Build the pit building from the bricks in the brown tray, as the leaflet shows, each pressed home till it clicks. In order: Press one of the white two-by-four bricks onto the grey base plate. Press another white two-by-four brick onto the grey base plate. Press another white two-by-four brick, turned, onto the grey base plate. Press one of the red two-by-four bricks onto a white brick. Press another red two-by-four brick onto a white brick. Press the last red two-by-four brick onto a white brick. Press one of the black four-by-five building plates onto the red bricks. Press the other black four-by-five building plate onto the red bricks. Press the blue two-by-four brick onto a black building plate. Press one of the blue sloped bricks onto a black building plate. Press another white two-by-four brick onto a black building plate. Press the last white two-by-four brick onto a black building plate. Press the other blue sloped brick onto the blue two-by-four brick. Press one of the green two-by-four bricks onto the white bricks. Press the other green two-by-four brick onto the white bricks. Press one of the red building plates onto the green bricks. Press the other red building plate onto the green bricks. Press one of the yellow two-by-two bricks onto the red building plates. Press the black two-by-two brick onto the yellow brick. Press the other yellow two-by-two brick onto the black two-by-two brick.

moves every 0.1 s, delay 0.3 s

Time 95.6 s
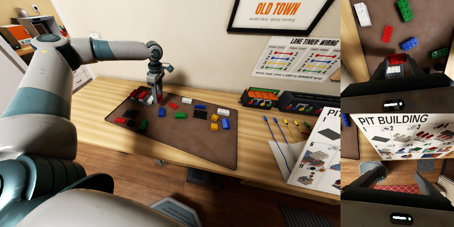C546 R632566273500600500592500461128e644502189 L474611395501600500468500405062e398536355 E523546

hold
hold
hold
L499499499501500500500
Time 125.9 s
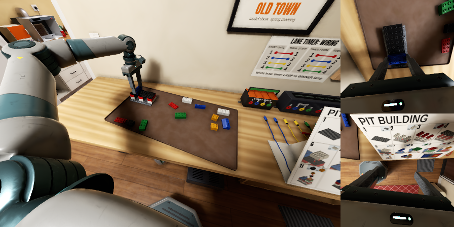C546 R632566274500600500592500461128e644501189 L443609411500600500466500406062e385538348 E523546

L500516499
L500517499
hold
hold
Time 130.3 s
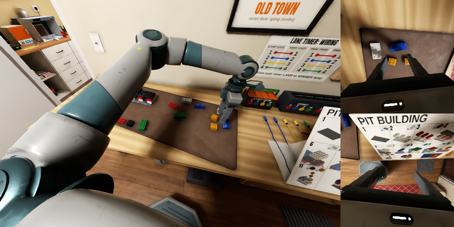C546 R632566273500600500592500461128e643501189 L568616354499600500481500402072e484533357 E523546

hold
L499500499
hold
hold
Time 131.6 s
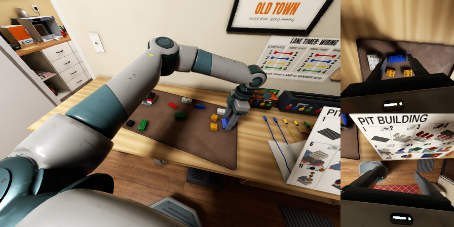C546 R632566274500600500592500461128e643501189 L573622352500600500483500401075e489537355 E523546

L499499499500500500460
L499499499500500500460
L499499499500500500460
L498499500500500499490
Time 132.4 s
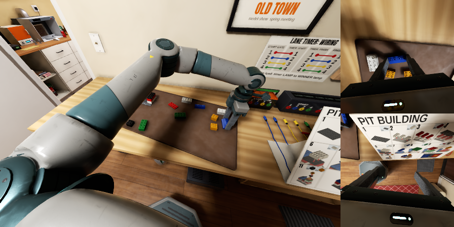C546 R632566274500600500592500461128e643501189 L573623352500600500483500401062e489538355 E523546

hold
hold
hold
hold
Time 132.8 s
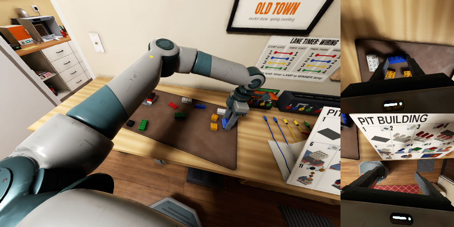C546 R632566274500600500592500461128e643501189 L573623352500600500483500401062e489538355 E523546

hold
L497485500
L492470502e494483500
L476460510500501500500e477475505
L457460518e460474511
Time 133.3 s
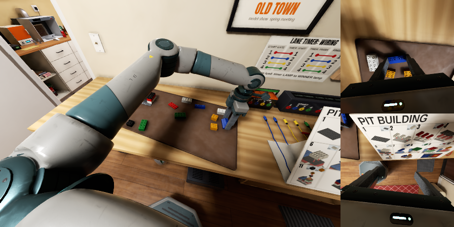C546 R632566274500600500592500461128e643501189 L573623352500600500483500401062e489538355 E523546

L442466525499502500500e444480516
L434472528499502500500e437484516
L431478530499503500500e435489514
L429481530500503501500
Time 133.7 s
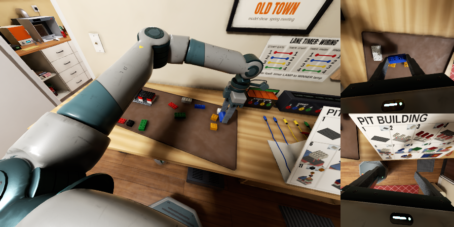C545 R632566274500600500592500461128e643501189 L561610357500600501482501402062e476529359 E523546

L429484530500503501500
L429486530e435497505
L428488531500502501500e435499502
L428489531500502501500e436501499
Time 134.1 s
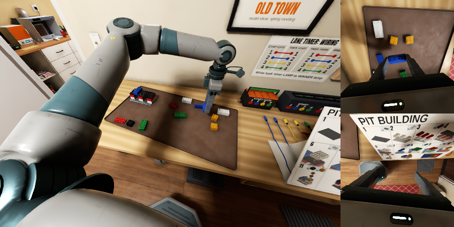C546 R632566273500600500592500461128e643501189 L542604366501600500479500402062e460526362 E523546

L428490531500503501500e437502496
L428491531e439504493
L428492531500503500500e442505491
L428493531e442506488
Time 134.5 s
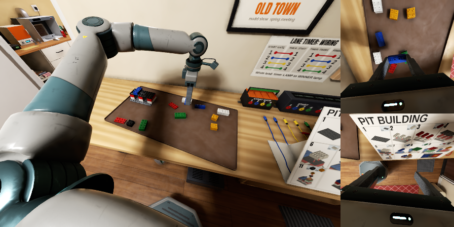C546 R632566273500600500592500461128e644502189 L516600378500600500476500403062e432525363 E523546

L427494531500503500500e446507487
L427495531e451508486
L428496531500503501500e454509485
L428496531e457510484
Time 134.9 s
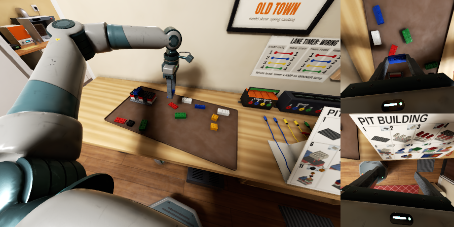C546 R632566273500600500592500461128e644502189 L492597388501600500473500404062e411527359 E523546

L428497531500502501500e461510484
L428498531501502501500e464511484
L429500531501503501500e469509485
L430502530
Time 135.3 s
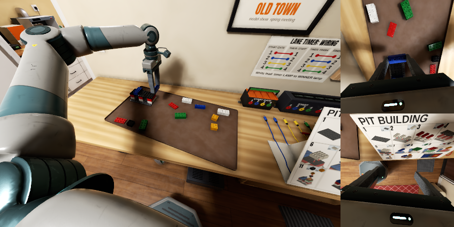C546 R632566273500600500592500461128e644502189 L472597398501600500470500405062e400529355 E523546

L437504527500502501500
L446506523500502500500
L462507516
L475508510
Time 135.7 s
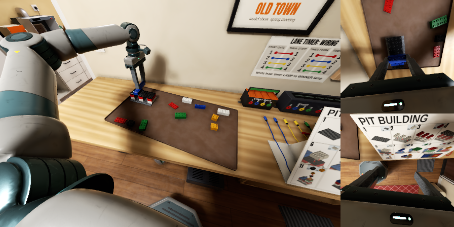C546 R632566274500600500592500461128e644501189 L446597409500600500467500406062e386534348 E523546

L487509505
L494510502
L498511500
L499511499
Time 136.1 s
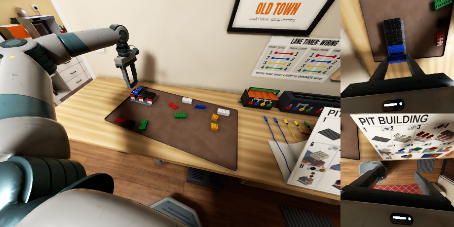C546 R633566274500600500592500461128e644501189 L435600414500600499466500406062e383536347 E523546

L500511499
L500511499e501502501
L500511499e502502502
L500510499e501502501
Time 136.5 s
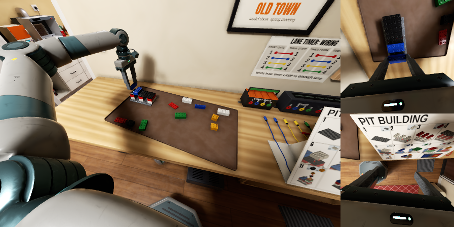C546 R632566274500600500592500461128e644501189 L435603414500600500466500406062e382538347 E523546

L500507499e501503501
Le501500500
hold
hold
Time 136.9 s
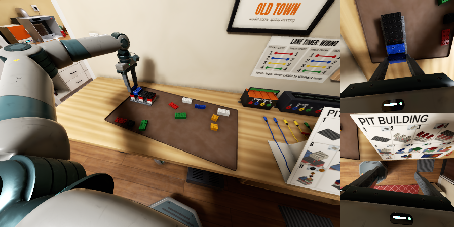C546 R632566274500600500592500461128e644502189 L435608414500600500466500406062e382539347 E523546

hold
hold
hold
hold
L501499499
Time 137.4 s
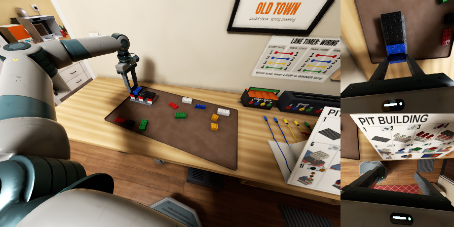C546 R632565274500600500592500461128e644501189 L435608414500600500466500406062e382538347 E523546

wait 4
L502500497
L504501496
L504502496501501500500
hold
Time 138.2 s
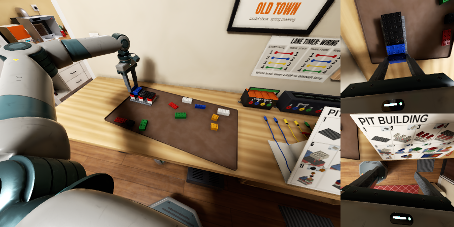C546 R632566274500600500592500461128e644501189 L435608414500600500466500406062e382538347 E523546

L501502499
L500503499
L500505499
L500507499
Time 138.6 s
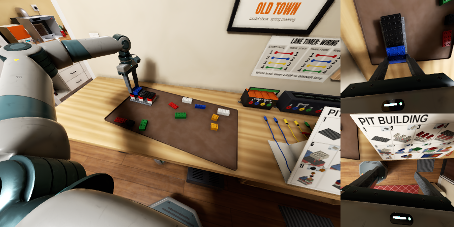C546 R632566274500600500592500461128e644501189 L436608413500600500465501406062e382538347 E523546

L500512499499500500500
L500516499
L500517499
hold
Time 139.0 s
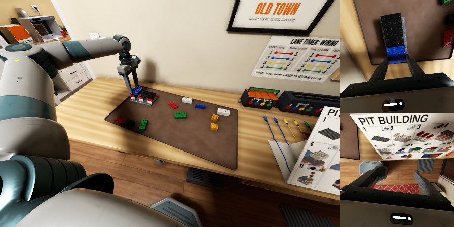C545 R632566274500600500592500461128e644501189 L436609414500600501465501406062e382539347 E523546

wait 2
L500508499
L500502499
L500500499
L500499499499500500510
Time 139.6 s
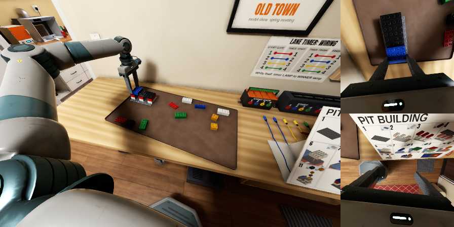C545 R633566274500600500592500461128e644501191 L436610415500600501465501406062e383540349 E523546

hold
hold
hold
L499496498
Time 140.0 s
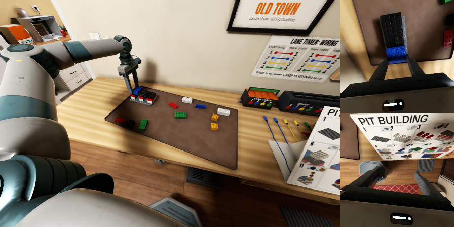C546 R633565274500600500592500461128e644501190 L437610414500600500465500406071e383539347 E523546

L500485498
L504473497500499500500
L521471493501493500500
L541478488500486500500e520485510
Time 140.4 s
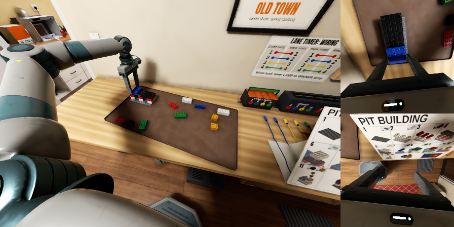C546 R632565274500600500592500461128e644501189 L436610413500600500465500406072e383539347 E523546

L556488483500481500500e527486514
L563495482500479500500e533487517
L564499481500479500500
L564501480500479499500
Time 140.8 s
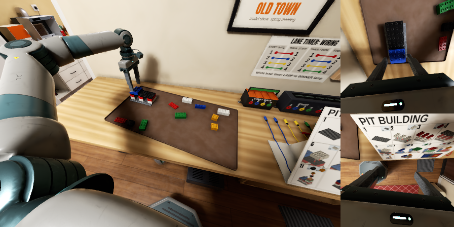C546 R633565274500600500592500461128e644501189 L445602411500600500474500403072e388535350 E523546

L563503480500479499500
L563503481500479499500e542493517
L564504481500479499500e545492516
L564504481500478500500e548493515
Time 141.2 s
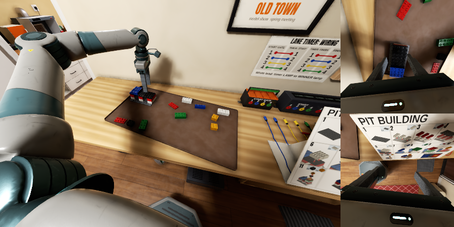C546 R632566274500600500592500461128e644501189 L463602406499600500496500400072e396533354 E523546

L564505481500478499500e550494514
L563505481500478499500
L563506481500479499500
L563506481500479500500
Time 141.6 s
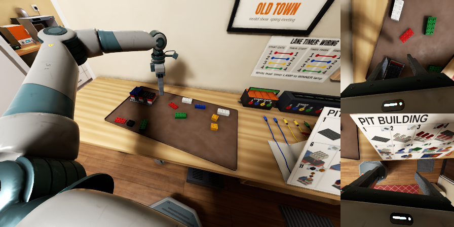C546 R632566273500600500592500461128e644501189 L487603399499600500523501403072e414529360 E523546

L563506481500479500500e558499507
L564506481500479499500e558497504
L563507481500479499500
L563507481500479499500
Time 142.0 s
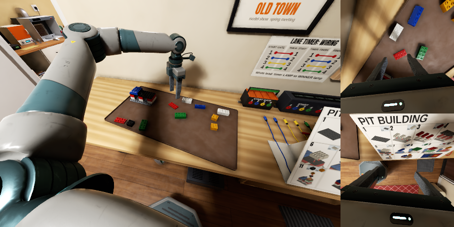C546 R632566273500600500592500461128e644501189 L508605393499600500547501412072e432529363 E523546

L562508481500479499500
L563508481500479499500e563506495
L563509481500479499500e563505491
L563509481501478499500
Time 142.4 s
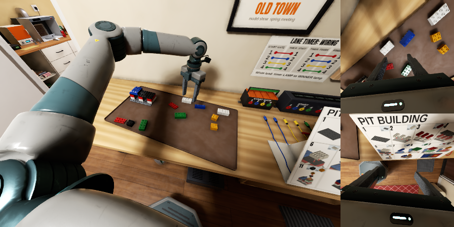C546 R632566273500600500592500461128e644501189 L530608388499600500567500426072e451529364 E523546

L562510481501478499500
L561510481501479499500
L558511483500481499500
L552511484500482499500e557515480
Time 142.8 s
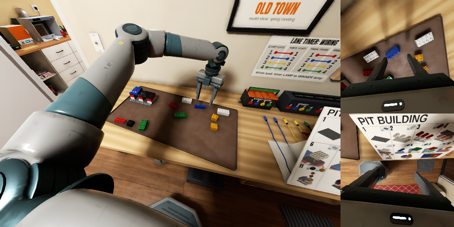C546 R632566273500600500592500461128e643501189 L548611382499600500581500442072e467529362 E523546

L541511487500486499500e546513482
L529510491501490499500
L516506495501494499500
L507503497
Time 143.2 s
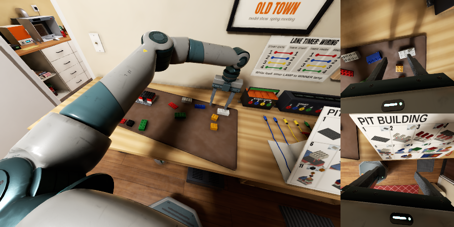C546 R632566273500600500592500461128e643501189 L568614377500600499593500462072e486534356 E523546

hold
hold
hold
hold
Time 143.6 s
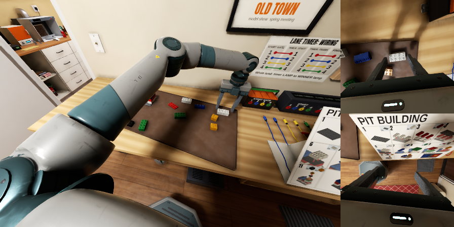C546 R632566273500600500592500461128e643501189 L576618374500600500596500471072e494537352 E523546

hold
L497499500
hold
hold
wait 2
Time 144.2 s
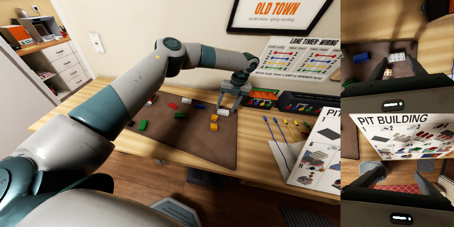C546 R632566273500600500592500461128e643501189 L576618374500600500596500471072e494537352 E523546

L498500499500500500503
L498502499
L498507500
L498512500
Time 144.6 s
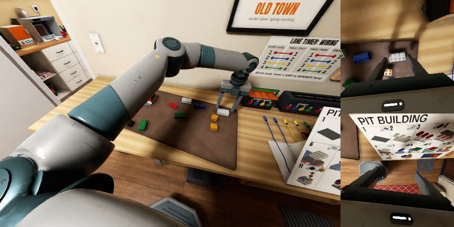C546 R632566273500600500592500461128e643501189 L576618375500600500596500471075e494536353 E523546

L498513500
L499511499
hold
hold
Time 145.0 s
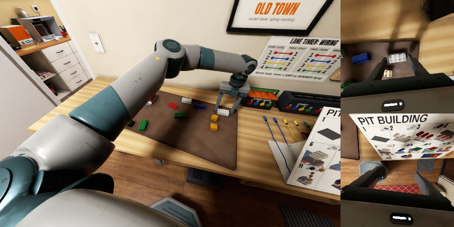C546 R632566273500600500592500461128e643501189 L576621375500600500596500471075e494538353 E523546

L498500499
L498500499500500500460
L498499500500500500460
L499499500500500500460
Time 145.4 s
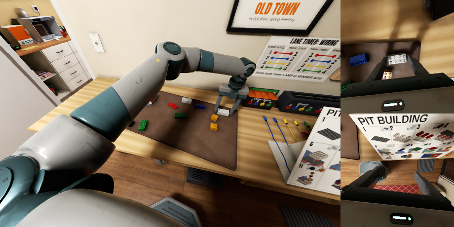C546 R632566273500600500592500461128e643501189 L576623375500600500596500471075e494540353 E523546

L499499499500500500490
L499499499500500500490
L498499499500500500490
hold
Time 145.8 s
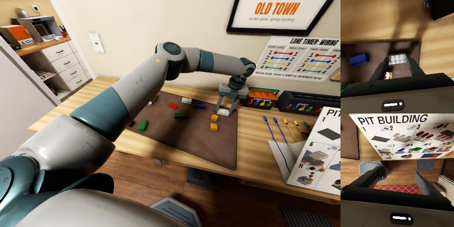C546 R632566273500600500592500461128e643501189 L576623375500600500596500471062e494540353 E523546

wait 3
L495486500
L488474502
L469468506500501500500e471477510
L448472510e452475517
L433478514500501500500e437476520
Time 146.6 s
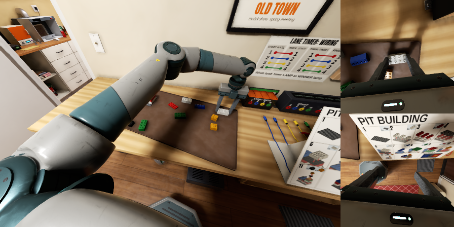C546 R632566273500600500592500461128e643501189 L574620375500600500596500471062e492538353 E523546

L426483516e432481519
L424487516499501500500e431485516
L424489516
L423490516499501501500
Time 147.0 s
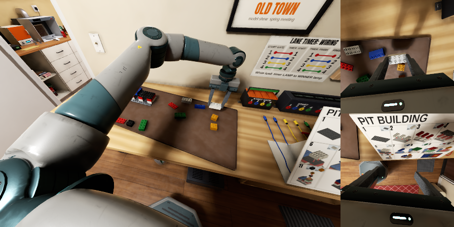C546 R632566273500600500592500461128e643501189 L556612379501600501595500470062e473529360 E523546

L423491516
L423492516500501501500e432497502
L423493516500502500500e433497498
L423494516e435499495
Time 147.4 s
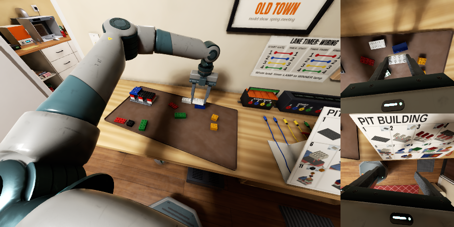C546 R632566273499600500592500461128e644502189 L531609384500600500595500469062e449526363 E523546

L423494516e435501492
L423495516499501501500e438504490
L423496516e439506487
L424497516500501501500e442507485
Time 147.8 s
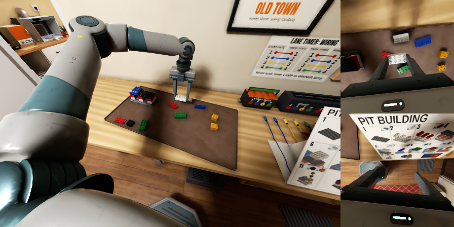C546 R632566273500600500592500461128e644501189 L509607389501600501595499468062e432524362 E523546

L425498516e445508483
L428500514500501501500e451509483
L435502513e456511483
L448504511e468510487
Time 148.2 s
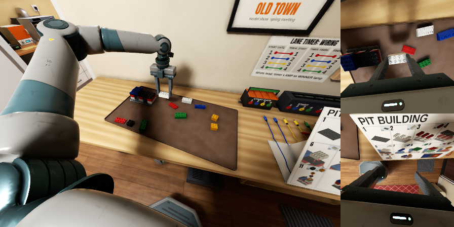C546 R632566273500600500592500461128e644502189 L484606395501600500594499467062e410526358 E523546

L462505508e477508490
L478504504
hold
hold
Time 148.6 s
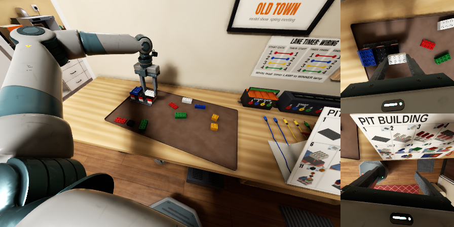C546 R632566274500600500592500461128e644502189 L464607399500600500594500466062e395529352 E523546

L499500499
hold
hold
hold
hold
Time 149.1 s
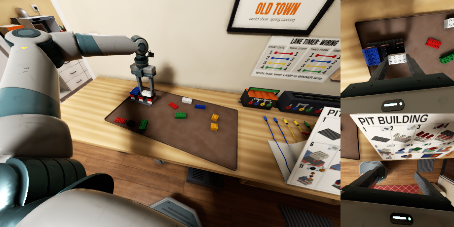C546 R632566274500600500592500461128e644501189 L460608400500600500594500466062e391531351 E523546

L500499499
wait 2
L500501499
L501503499
L500504499
L500504499
L499506499
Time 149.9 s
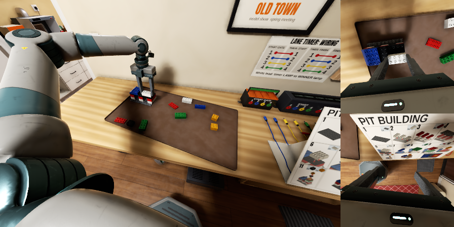C546 R632566274500600500592500461128e644501189 L460608400500600500594500466062e391531351 E523546

L499508499
L499512499
L499516499
L499516499
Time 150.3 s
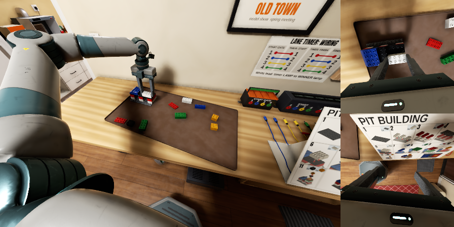C546 R632566274500600500592500461128e644501189 L461609400500600500594500466062e392531351 E523546

L499515499
hold
hold
L499508499
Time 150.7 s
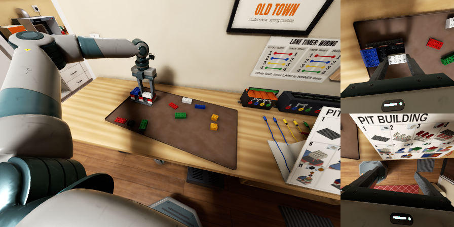C545 R633566274500600500592500461128e644501190 L461610401500600501594500466062e392532352 E523546

L499502499
L499500499
L499500499500500500510
L499499499
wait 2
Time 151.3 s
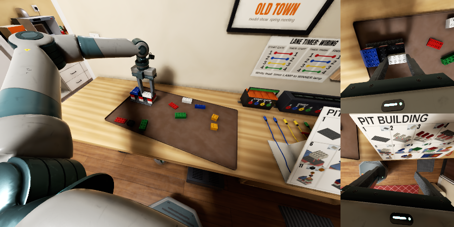C545 R633566274500600500592500461128e644501190 L461610401500600500594500466062e392532352 E523546

L500496499
L500485499
L502472499e504487499
L511461499e511481501
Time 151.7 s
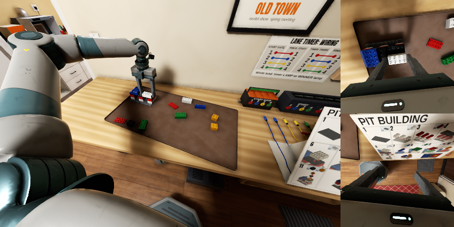C546 R632566274500600500592500461128e644501189 L460610400500600500594500466072e391532351 E523546

L524459500e523478506
L543473500500499500500e538483514
L558491501500498500500e549489519
L568507500e558495522
